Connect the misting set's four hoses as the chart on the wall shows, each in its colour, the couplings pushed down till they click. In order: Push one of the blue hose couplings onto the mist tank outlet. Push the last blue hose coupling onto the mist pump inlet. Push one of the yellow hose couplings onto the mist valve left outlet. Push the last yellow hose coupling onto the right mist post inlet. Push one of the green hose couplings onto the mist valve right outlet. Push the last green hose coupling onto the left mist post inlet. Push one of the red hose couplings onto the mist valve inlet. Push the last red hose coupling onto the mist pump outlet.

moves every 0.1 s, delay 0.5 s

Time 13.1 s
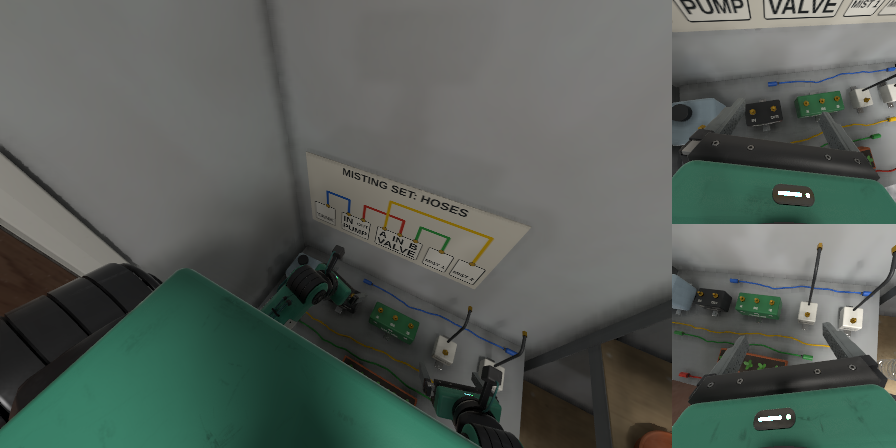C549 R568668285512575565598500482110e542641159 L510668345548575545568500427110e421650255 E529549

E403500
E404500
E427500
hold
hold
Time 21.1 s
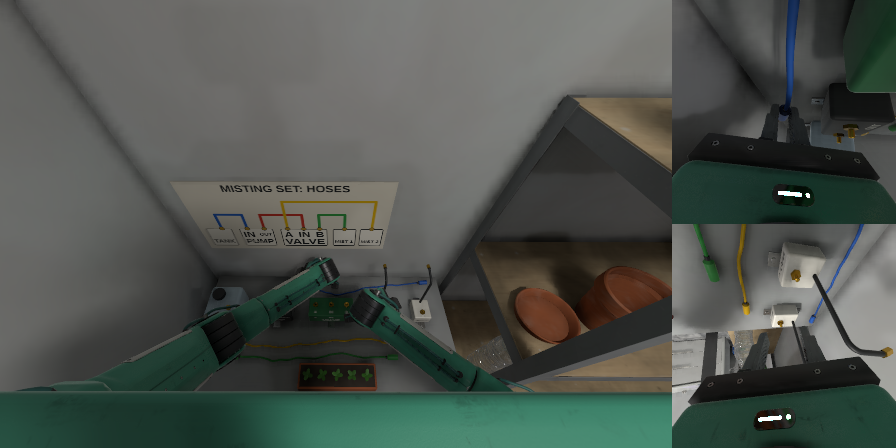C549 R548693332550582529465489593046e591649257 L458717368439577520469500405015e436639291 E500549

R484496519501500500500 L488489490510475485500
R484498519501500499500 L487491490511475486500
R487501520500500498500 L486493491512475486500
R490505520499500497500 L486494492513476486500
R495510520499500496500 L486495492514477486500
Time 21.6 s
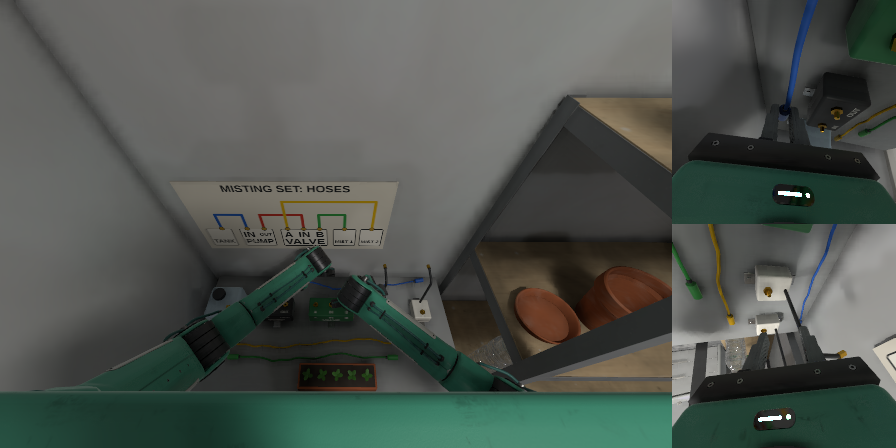C549 R538690341547583532465484592046e583649264 L455708365450586512496512401015e428641286 E500549

R498514518499500495500 L485495492515478486500
R502517516499500494500 L485494493516479486500
R505518515499501494500 L485494494517479487500
R506519513498501494500 L486495495518480487500
R507519512498500493500 L487495495519481486500
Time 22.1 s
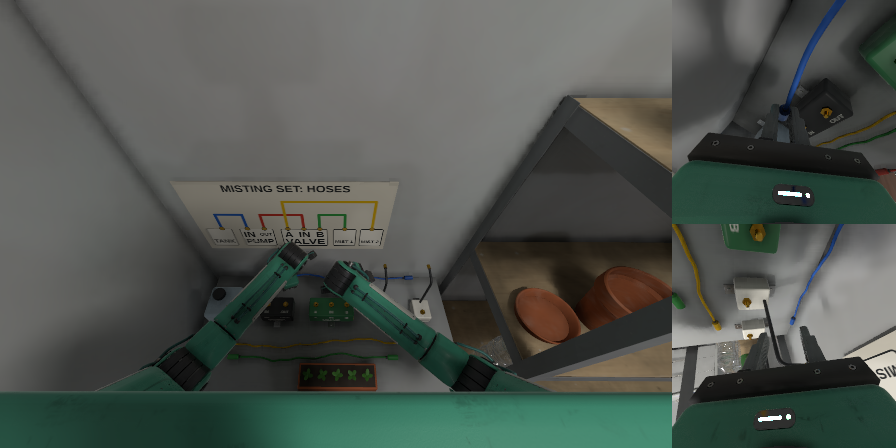C549 R531690352549581531465486592046e574648273 L449704361469594513545526414015e420646273 E500549

R508520511497500493500 L488494496520483485500
R508519511498500494500 L489494497521484484500
R508518509498500495500 L491494498521484484500
R507516508499500496500 L493494499521484484500
R506513507 L495494500521486484500
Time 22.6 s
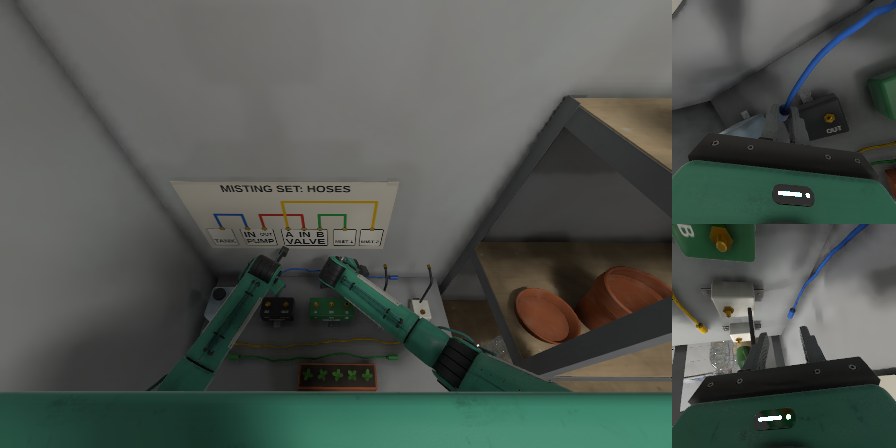C549 R532700361558576528465492593046e566645281 L441701358485593532580531448015e415651253 E500549

R504509505 L496494500519488484500
R503507503 L498496500514491487500
R502504502 L499497499509494492500
hold
L500499499502499499500
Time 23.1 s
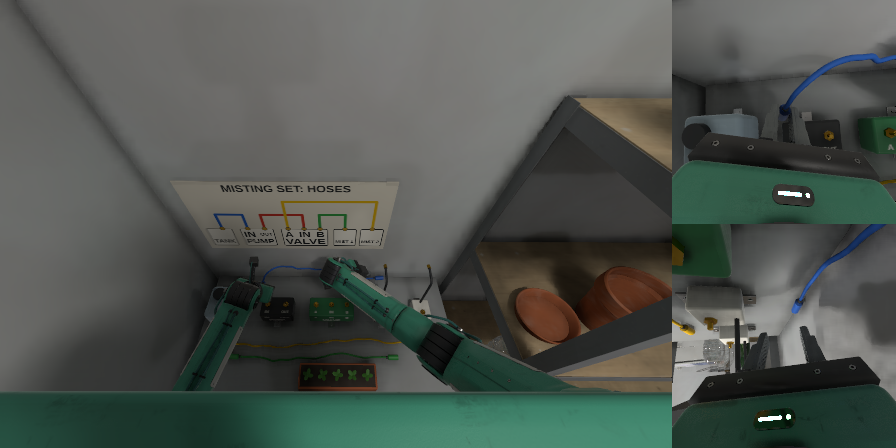C549 R536710367566571525465500594046e559641288 L435699357496578562597517485015e417652232 E500549

hold
L501499499
hold
hold
L502499500
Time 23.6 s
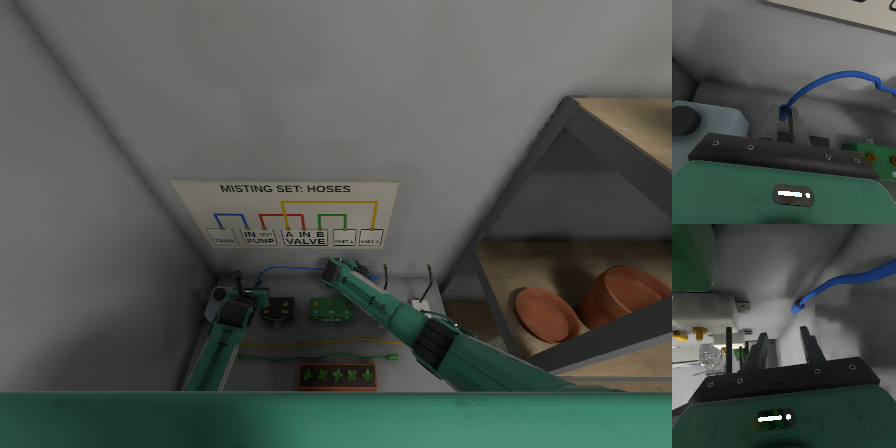C549 R537713369566570525465500594046e556640290 L433697357499563577600500501015e423653222 E500549

hold
hold
L501498499
hold
hold
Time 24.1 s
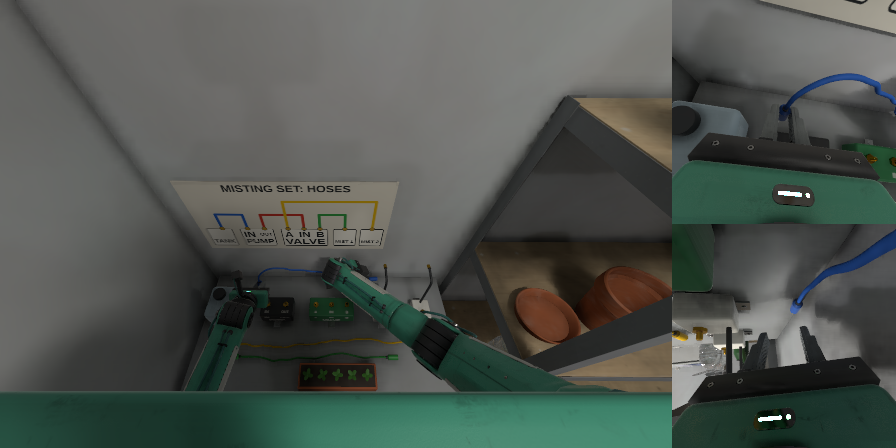C549 R537713369566570525465500594046e556640289 L433697357499563578600500501015e423653222 E500549

hold
hold
hold
hold
hold
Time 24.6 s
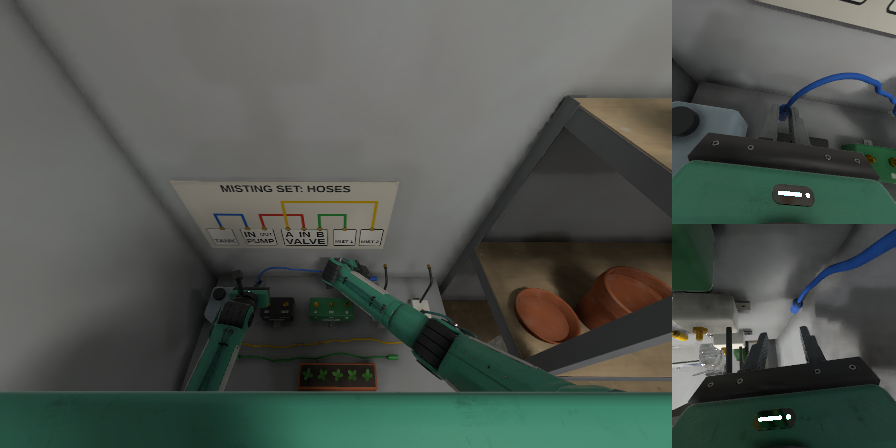C549 R537713369566570525465500594046e557640289 L433697357499563578600500501015e424653222 E500549

hold
L501495499
L500490499
L500487498
L500486498
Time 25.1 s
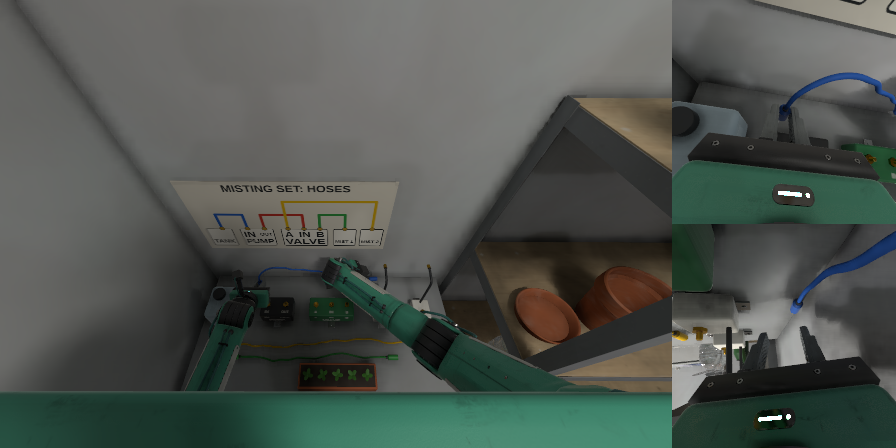C549 R537713369566570525465500594046e557640289 L433697357499563578600500501015e424653222 E500549

L501487499
L501491499
L501494499
hold
hold
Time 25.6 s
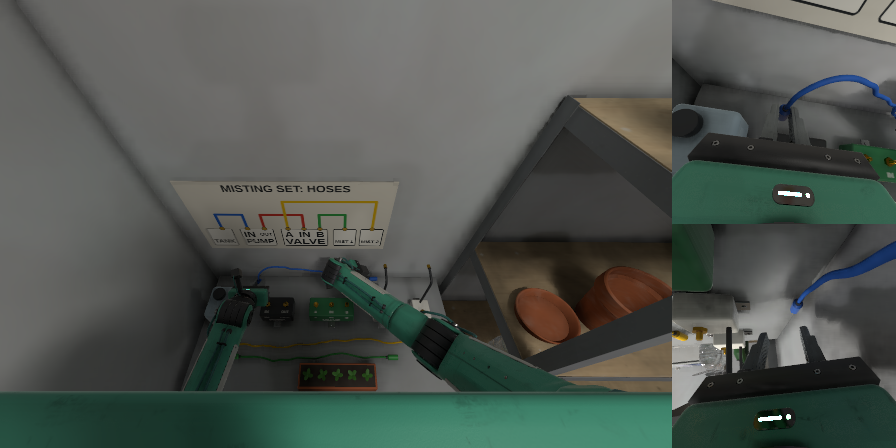C549 R537713369566570525465500594046e556640289 L433694357499563578600500501015e423653222 E500549

hold
hold
hold
hold
hold
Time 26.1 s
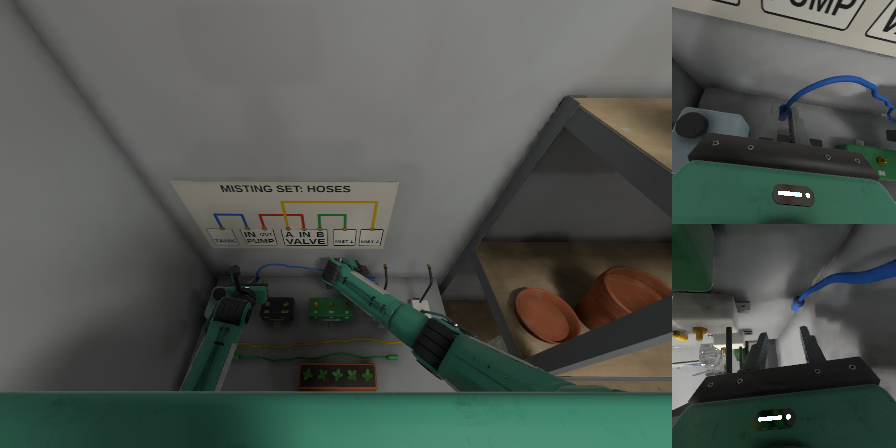C549 R537713369566570525465500594046e556640289 L433690357499563578600500501015e423652221 E500549

hold
hold
hold
hold
hold
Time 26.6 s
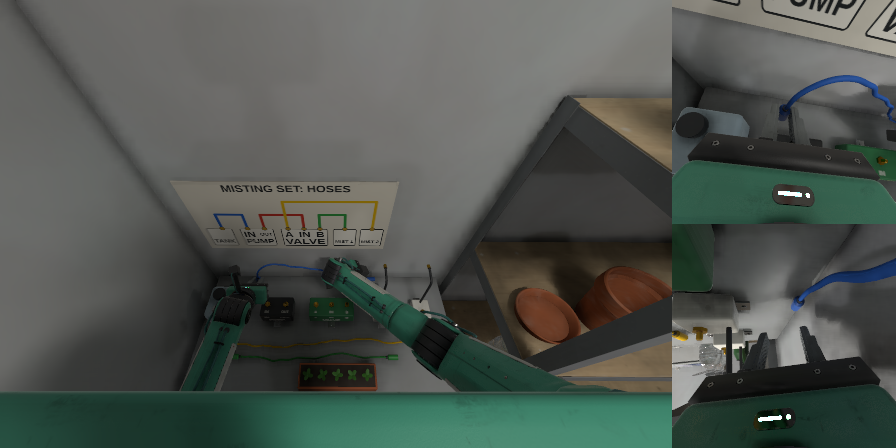C549 R537713369566570525465500594046e557640289 L433690357499563578600500501015e423652221 E500549

hold
hold
hold
hold
hold
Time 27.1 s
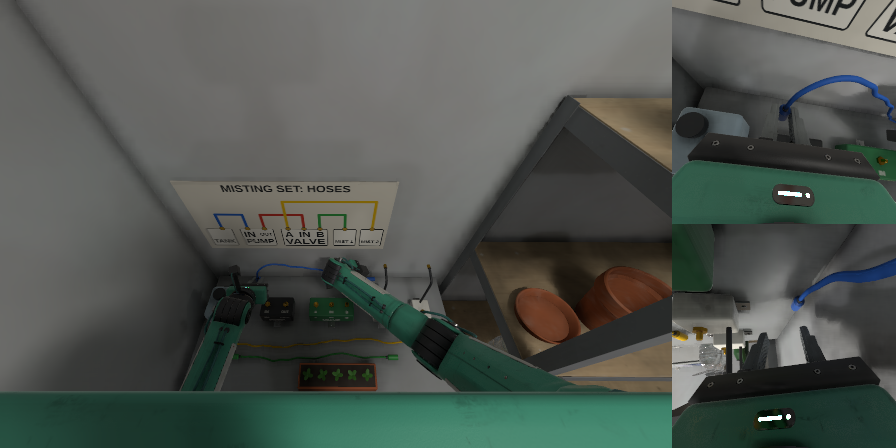C549 R537713369566570525465500594046e557640289 L433690357499563578600500501015e423652221 E500549

hold
hold
hold
hold
hold
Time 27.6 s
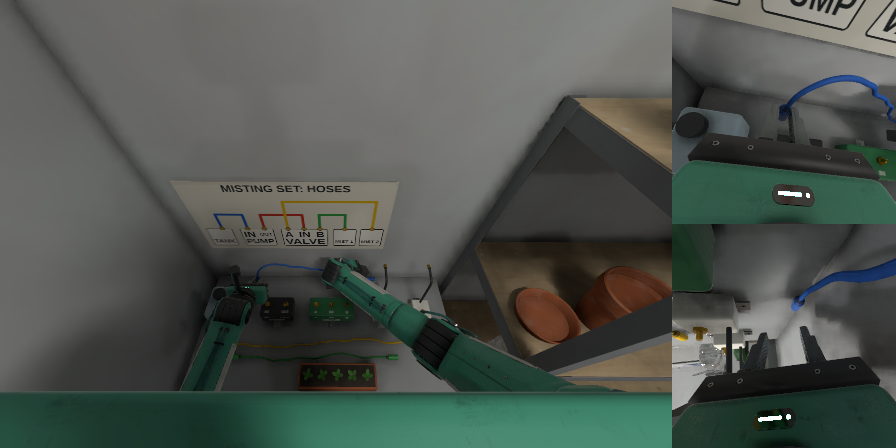C549 R537713369566570525465500594046e557640289 L433690357499563578600500501015e423652221 E500549

hold
hold
hold
hold
hold
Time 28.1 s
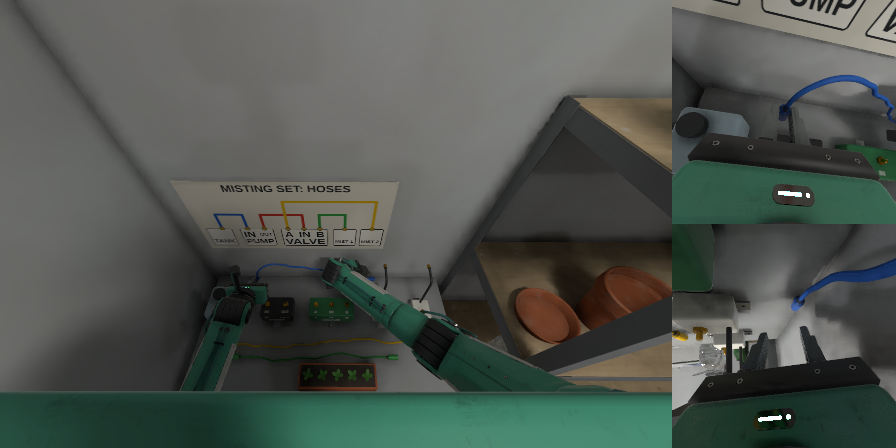C549 R537713369566570525465500594046e557640289 L433690357499563578600500501015e423652221 E500549

hold
hold
hold
hold
hold
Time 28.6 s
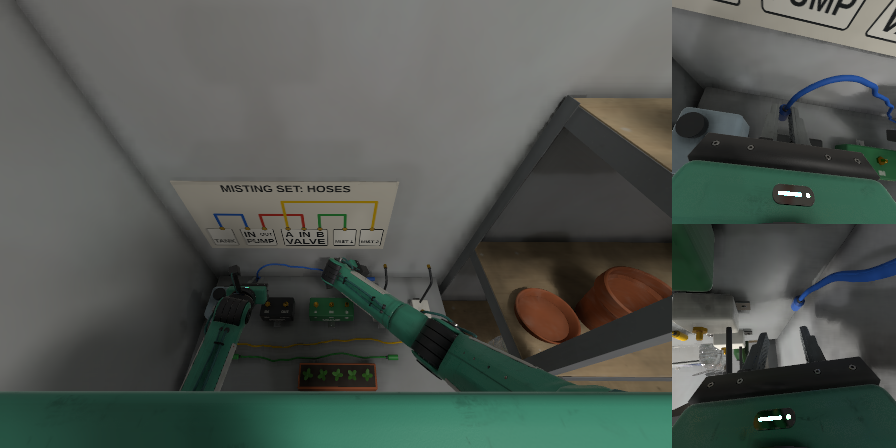C549 R537713369566570525465500594046e557640289 L433690357499563578600500501015e423652221 E500549

hold
hold
hold
hold
hold
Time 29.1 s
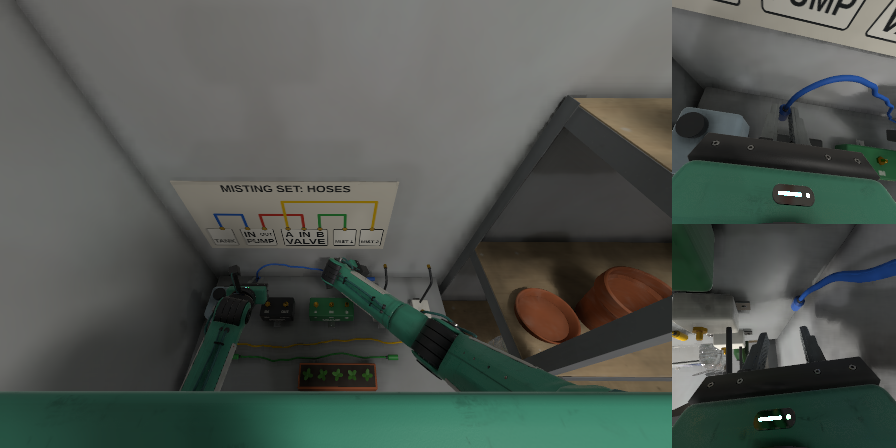C549 R537713369566570525465500594046e557640289 L433690357499563578600500501015e423652221 E500549

hold
hold
hold
hold
hold
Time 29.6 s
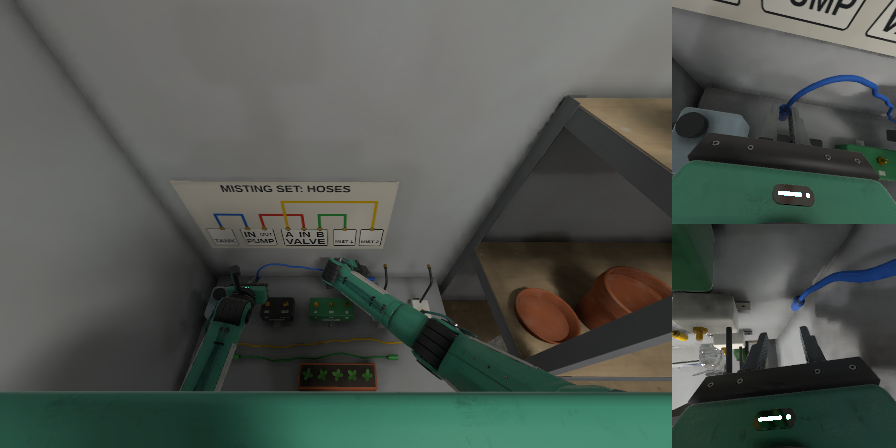C549 R537713369566570525465500594046e557640289 L433690357499563578600500501015e423652221 E500549

hold
hold
hold
hold
hold
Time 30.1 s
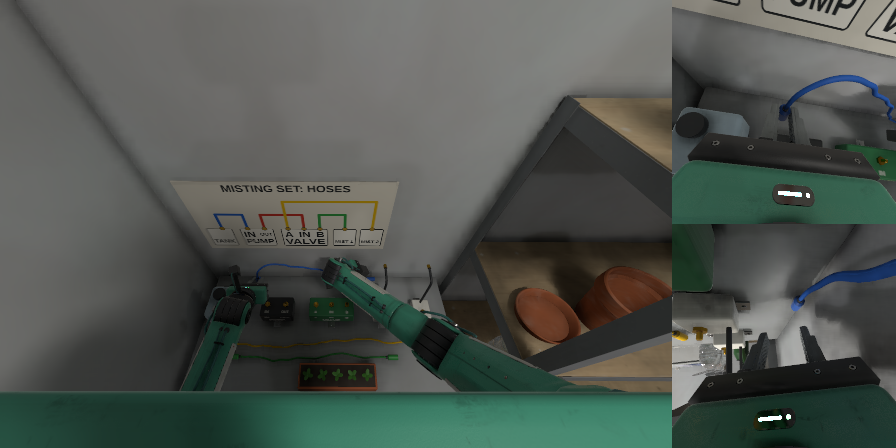C549 R537713369566570525465500594046e557640289 L433690357499563578600500501015e423652221 E500549

hold
hold
hold
hold
hold
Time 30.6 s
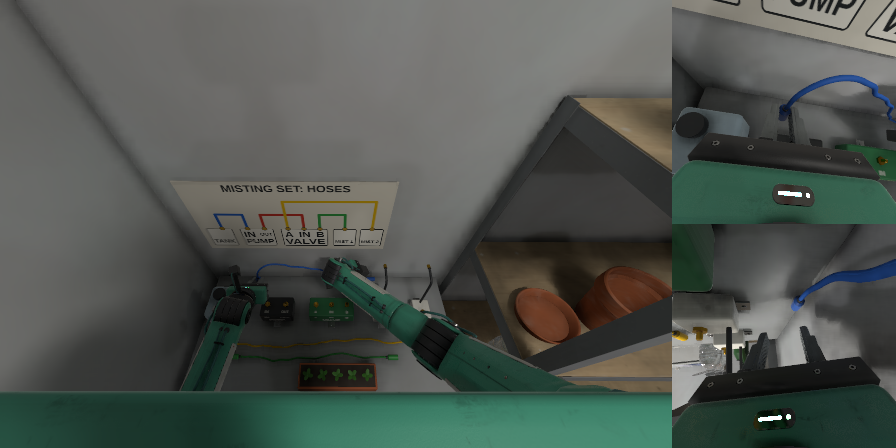C549 R537713369566570525465500594046e557640289 L433690357499563578600500501015e423652221 E500549

hold
hold
hold
hold
hold
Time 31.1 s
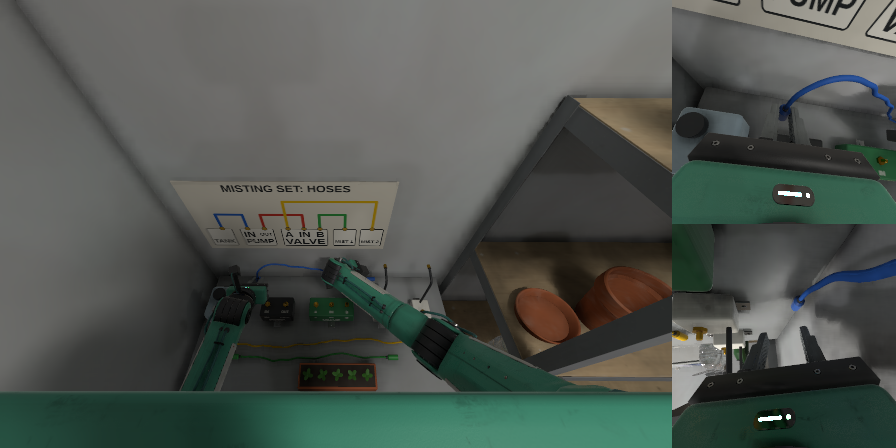C549 R537713369566570525465500594046e557640289 L433690357499563578600500501015e423652221 E500549

hold
hold
hold
L488504486499500500500
L474509472498500499500
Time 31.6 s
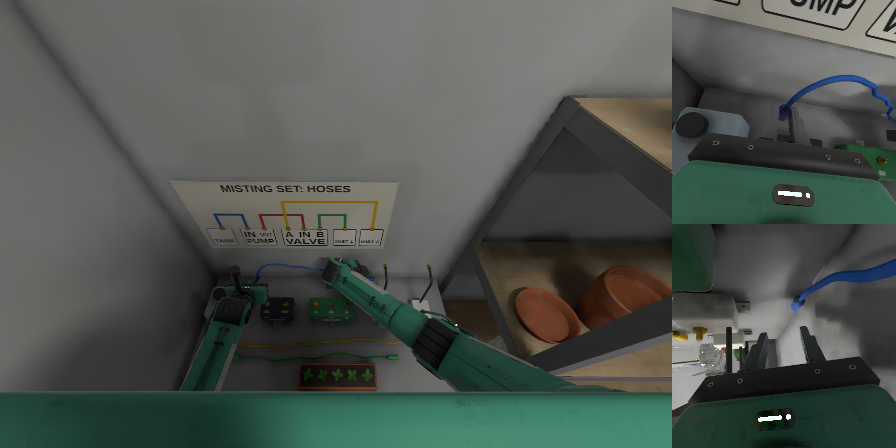C549 R537713369566570525465500594046e557640289 L433690357499563578600500501015e423652221 E500549

R500499498 L464513461495499498500
L462514459493498498500
L467512466499499500500
L476508476506502502500
L487504487507502502500
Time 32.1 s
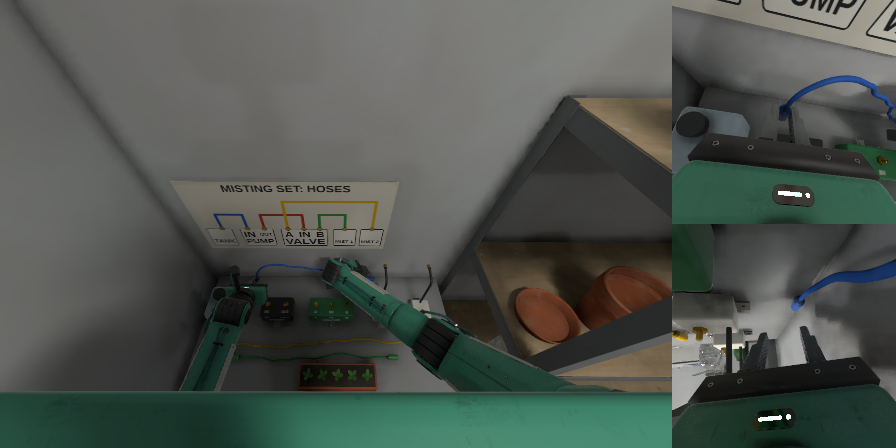C549 R537714369566571525465500594046e556640289 L431691355499563577600500501015e421652220 E500549

hold
hold
hold
hold
hold
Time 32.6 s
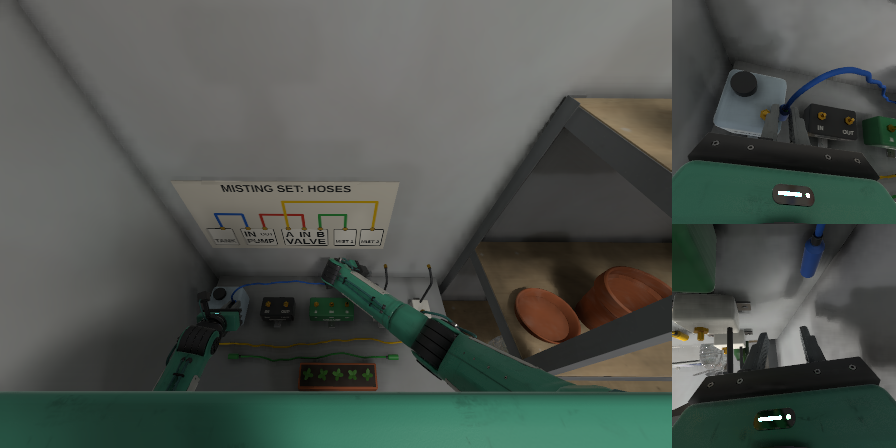C549 R537713369566570525465500594046e557640290 L415697338499565576600499501015e408644205 E500549

hold
hold
hold
hold
hold
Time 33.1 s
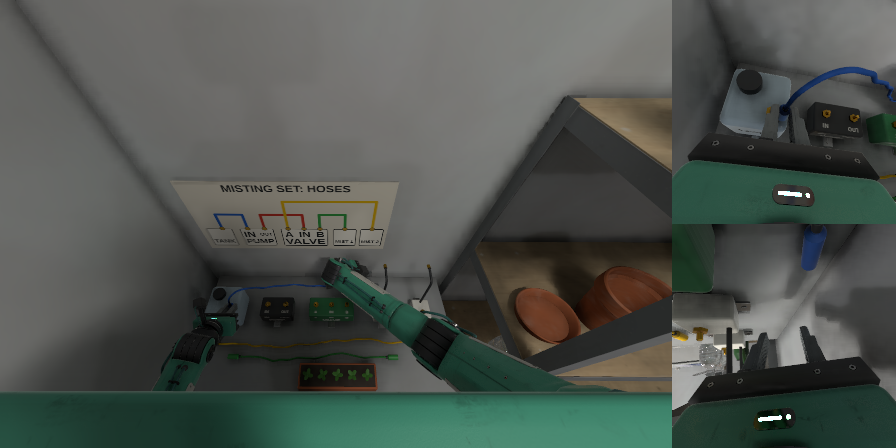C549 R537714369566570525465500594046e556640289 L413698337499563578600500501015e407643203 E500549

R501490499
R501479499
R501473499
R502473499
R501482499
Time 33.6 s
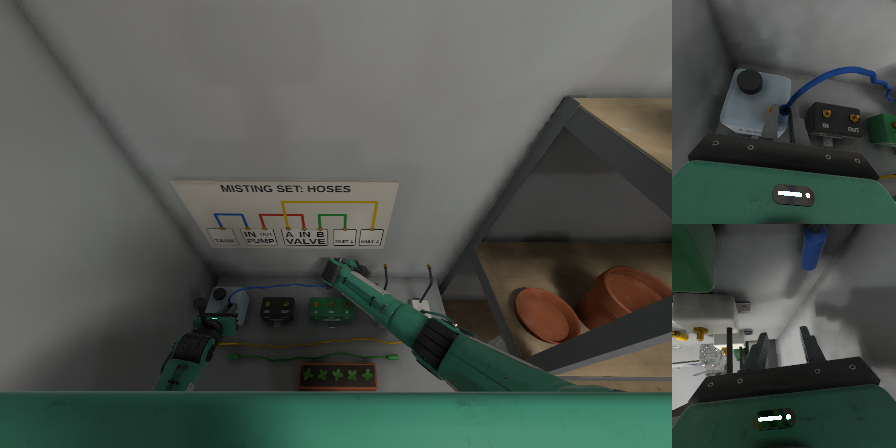C549 R537714369566570525465500594046e557640290 L413698337499563578600500501015e407643203 E500549

hold
hold
hold
hold
hold
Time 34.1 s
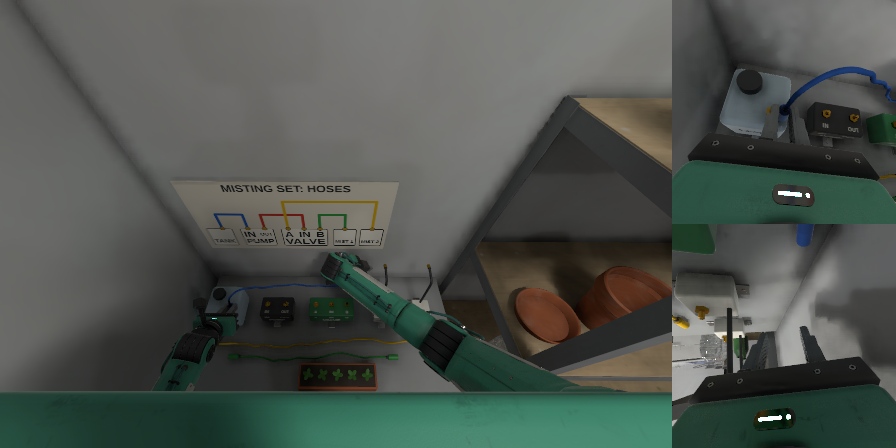C549 R537704369566571525464500593046e561641289 L413698337499563578600500501015e407643203 E500549

hold
R502499499
hold
hold
hold
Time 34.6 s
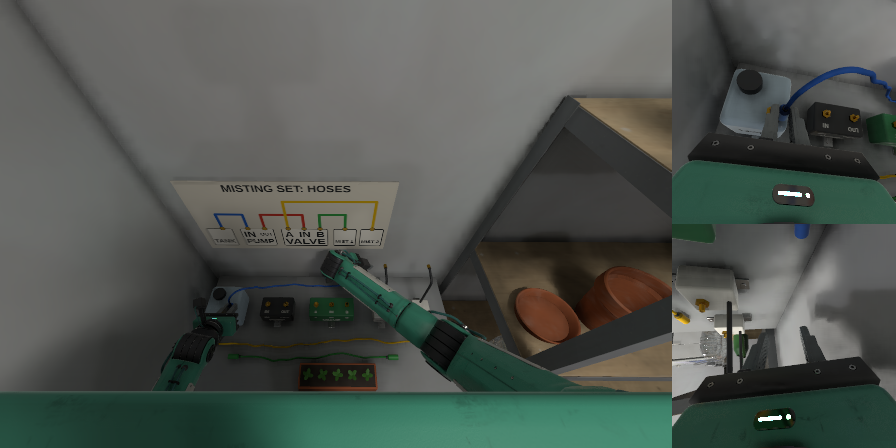C549 R537702369566570525465500594046e562641289 L413698337499563578600500501015e407643203 E500549

hold
hold
hold
hold
hold
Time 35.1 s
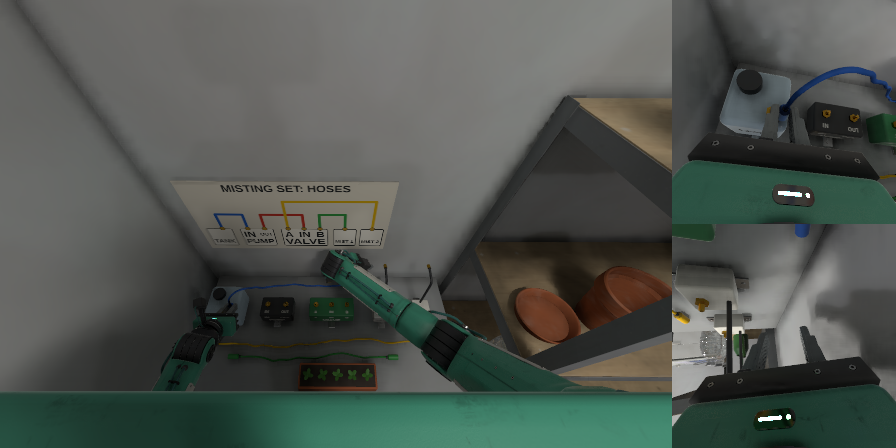C549 R537702369566570525465500594046e562641289 L413698337499563578600500501015e407643203 E500549

hold
hold
hold
R485489494498495505500
R468484489496490510500
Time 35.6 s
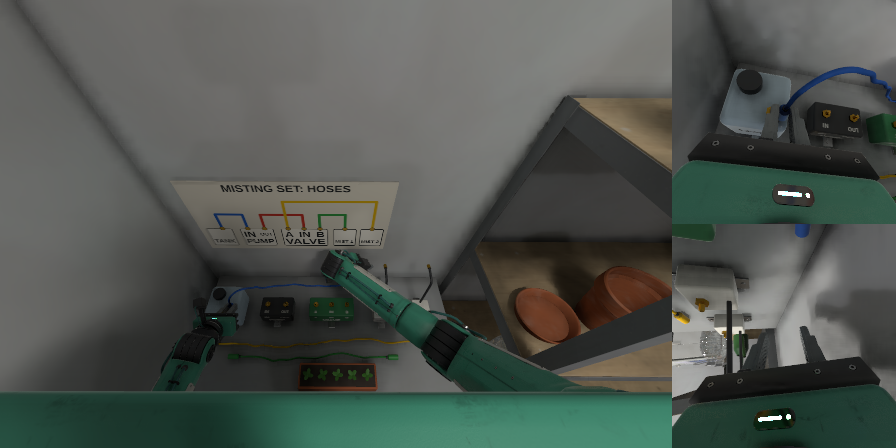C549 R537702369566570525465500594046e562641289 L413698337499563578600500501015e407643203 E500549

R458503486494487513500
R457528488493487513500
R464539498493489510500
R472534509495492508500
R485520510498496505500
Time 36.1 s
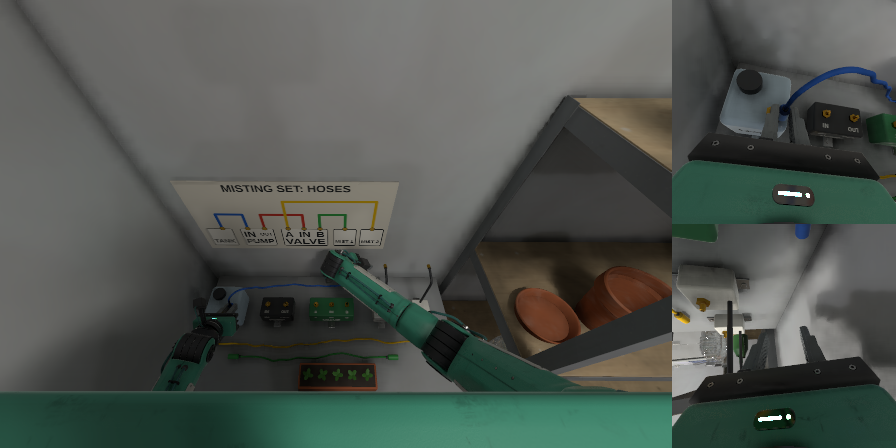C549 R535701368564572526462500593046e562641288 L413698337499563578600500501015e407643203 E500549

hold
hold
hold
hold
hold
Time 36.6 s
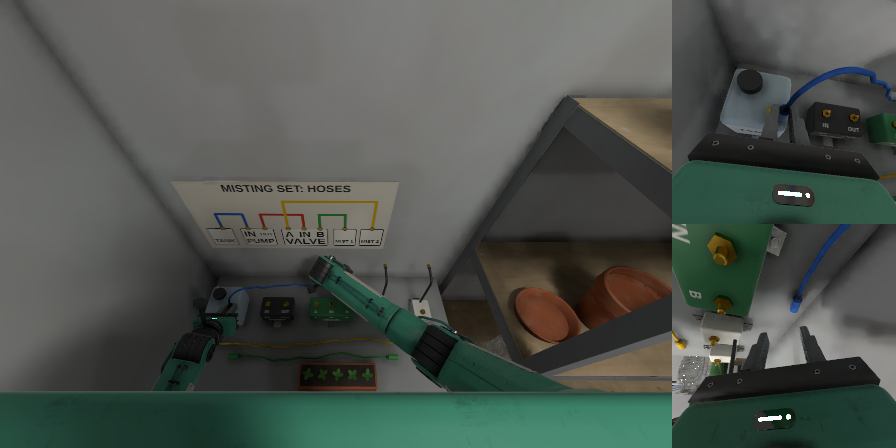C549 R516712367543586528445501583046e555642287 L413698337499563578600500501015e407643204 E500549

hold
hold
hold
hold
hold
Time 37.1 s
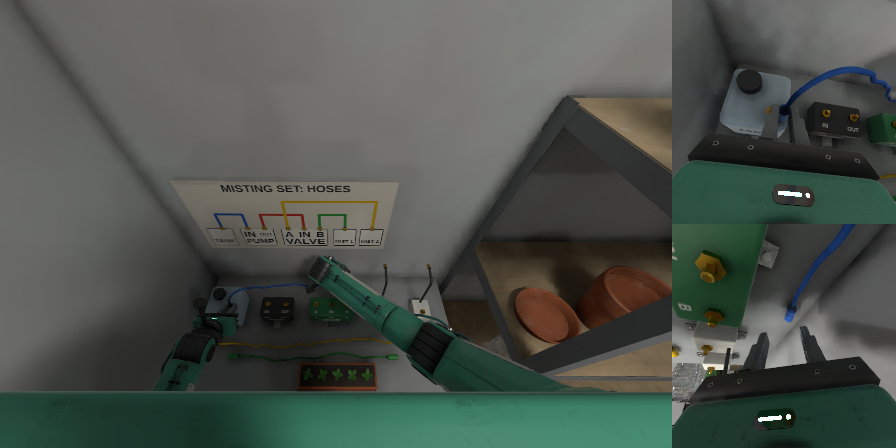C549 R514714368541587528444500583046e554641288 L413698337499563578600500501015e407643203 E500549

hold
hold
hold
hold
hold
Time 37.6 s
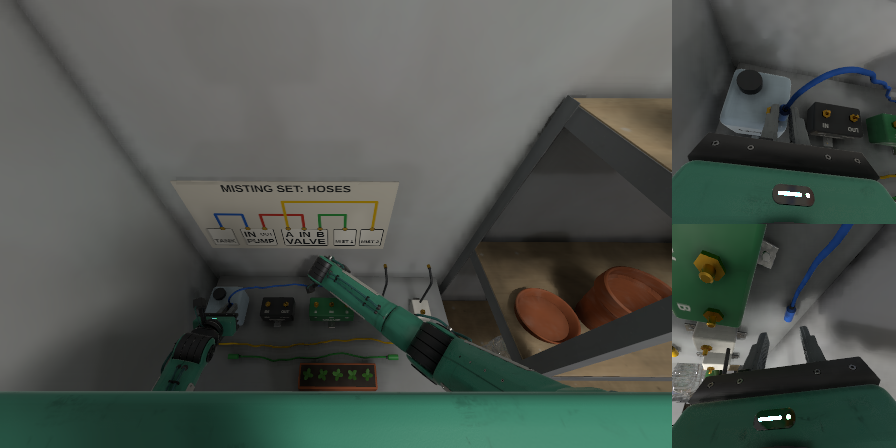C549 R514714368541587528444500583046e554641288 L413698337499563578600500501015e407643203 E500549

hold
hold
hold
hold
hold
